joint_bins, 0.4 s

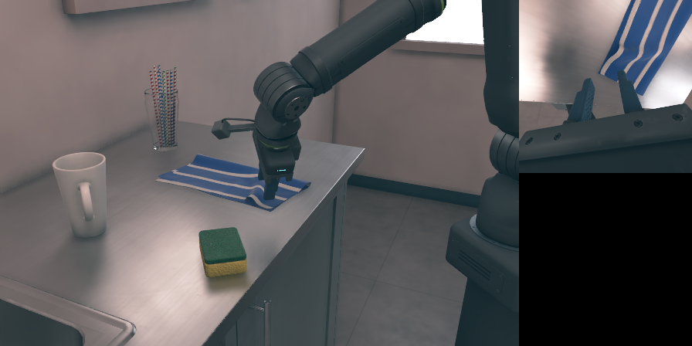R joints -88 29 91 -31 65 18, 144 494 67, 46 -5 -89, 88 -9 46, 36. Camera -647 786 446, 87 -30 -39, -33 -94 0

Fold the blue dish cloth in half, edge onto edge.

145 131 114 139 117 56 84
